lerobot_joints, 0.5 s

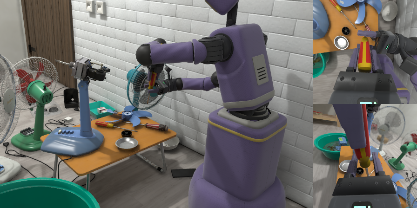R joints 47 -10 -10 52 92 -59 -121, 494 112 521, 30 95 0, 91 -28 31, 36. L joints 101 44 -86 110 68 -77 50, 471 106 582, 30 -9 -95, -30 -96 0, 30. Torso joints 18. Camera -560 1122 1053, 65 -66 -39, -70 -71 3
{"right_j1.pos": 46.9, "right_j2.pos": -10.3, "right_j3.pos": -10.3, "right_j4.pos": 52.4, "right_j5.pos": 92.1, "right_j6.pos": -58.7, "right_j7.pos": -121.2, "right_grip.pos": 53, "left_j1.pos": 101.5, "left_j2.pos": 44.2, "left_j3.pos": -86.2, "left_j4.pos": 109.6, "left_j5.pos": 67.9, "left_j6.pos": -77.3, "left_j7.pos": 49.6, "left_grip.pos": 44, "t1.pos": 17.6}

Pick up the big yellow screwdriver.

{"right_j1.pos": 46.6, "right_j2.pos": -10.2, "right_j3.pos": -10.6, "right_j4.pos": 53.3, "right_j5.pos": 91.8, "right_j6.pos": -58.5, "right_j7.pos": -120.4, "right_grip.pos": 53, "left_j1.pos": 122.0, "left_j2.pos": 44.4, "left_j3.pos": -110.6, "left_j4.pos": 109.2, "left_j5.pos": 77.7, "left_j6.pos": -62.9, "left_j7.pos": 51.3, "left_grip.pos": 0, "t1.pos": 16.1}
